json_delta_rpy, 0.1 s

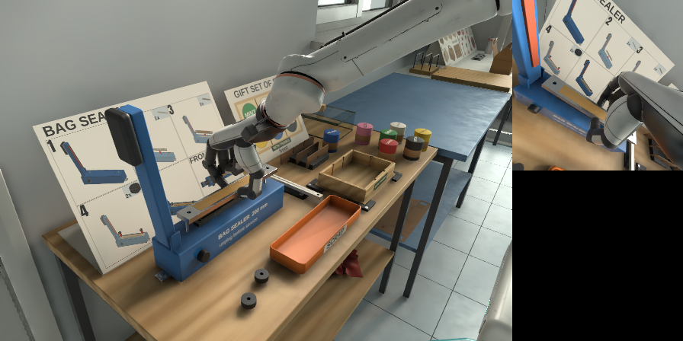R 683 223 797, 1 0 -100, 100 1 1, 17, tips 24 38 155, 25 90 156, 9 62 94, -14 58 84, -30 58 75. Camera 230 710 1222, 55 -68 -49, -77 -63 2

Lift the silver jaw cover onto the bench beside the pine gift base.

{"arm": {"position": {"x": -7.5, "y": -19.8, "z": 1.6}, "grip": 0.02, "middle": {"middle_x": 0.0, "middle_y": 1.0, "middle_z": -1.3}, "little": {"little_x": -0.1, "little_y": 0.3, "little_z": -1.0}}}
